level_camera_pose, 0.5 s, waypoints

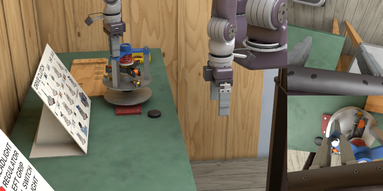R -131 614 1726, 1 100 0, -37 1 93, 23. L 198 606 1238, 0 100 0, 9 0 -100, 94. Base. Camera 856, -1 42 91, 100 3 0
R467653681501600500463501593023 L549651560500600500509500400094 B500500500

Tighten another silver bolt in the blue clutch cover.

R468654682501600500410501543023 B499501500
